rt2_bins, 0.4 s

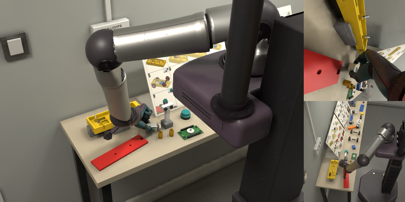R 435 64 28, -17 -66 -73, 97 -25 0, 8, tips 15 30 124, 15 64 125, 7 44 64, -10 42 57, -22 41 52. Base. Camera -474 589 884, 71 -41 -57, -51 -86 -1

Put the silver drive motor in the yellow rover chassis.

0 118 134 155 198 111 102 255 128 128 128 128 128 128 128 129 128 128 129 127 128 128 128 128 128 128
